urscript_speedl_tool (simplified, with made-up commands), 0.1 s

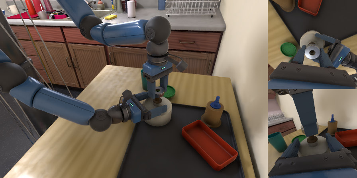R 59 421 475, 88 10 47, 48 0 -88, 90. L 65 373 477, 2 100 -1, -80 1 -60, 47. Base. Camera 512, -4 60 80, 100 6 0

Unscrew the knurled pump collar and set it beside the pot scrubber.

right: speedl(in_tool([0.000, 0.000, 0.000, 0.00, 0.00, 0.00]), a=5)
right: rq_move(11)
left: speedl(in_tool([-0.029, 0.000, -0.061, 0.23, 0.71, 0.35]), a=5)
left: rq_move(159)
set_base([0.000, 0.000, 0.00])
